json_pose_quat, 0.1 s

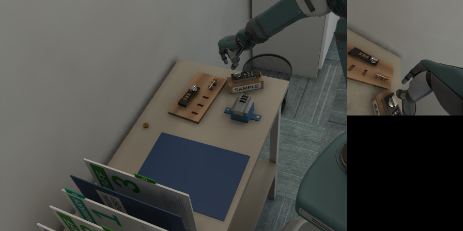R 577 -94 105, 7 -5 -100, 98 -16 8, 9, tips 16 29 124, 16 63 125, 6 44 74. Base. Camera -109 666 1008, 55 -39 -74, -70 -69 -16
{"arm": {"position": [0.577, -0.094, 0.105], "rotation": [0.040, 0.762, 0.647, 0.011], "gripper": 0.009, "thumb": [0.016, 0.029, 0.124], "index": [0.016, 0.063, 0.125], "middle": [0.006, 0.044, 0.074]}, "base": [0.000, 0.000, 0.000]}

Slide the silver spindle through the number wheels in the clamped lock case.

{"arm": {"position": [0.590, -0.085, 0.099], "rotation": [0.070, 0.715, 0.695, -0.021], "gripper": 0.010, "thumb": [0.015, 0.029, 0.124], "middle": [0.006, 0.044, 0.075]}}
